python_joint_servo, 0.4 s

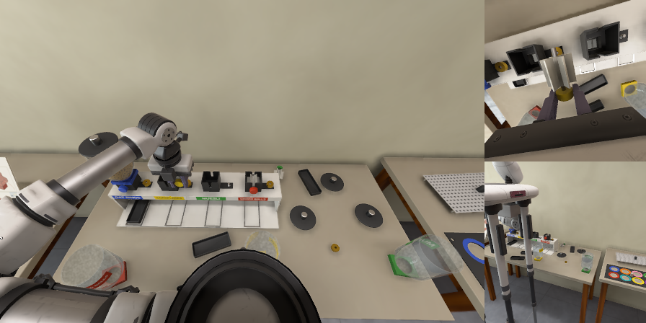R joints -92 96 87 124 86 90 -31, 587 208 238, 1 3 -100, -1 -100 -3, 28. Torso joints 665. Base. Head 1 49. Camera 248 1 734, 66 1 -75, 1 -100 0
arm.servo_j([-1.613, 1.669, 1.520, 2.162, 1.493, 1.568, -0.542])
arm.gripper.move(0.028)
torso.move(0.665)
base.move(0.000, 0.000, 0.000)
head.move(0.009, 0.848)

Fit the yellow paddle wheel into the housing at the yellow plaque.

arm.servo_j([-1.620, 1.647, 1.565, 1.978, 1.542, 1.544, -0.358])
arm.gripper.move(0.025)
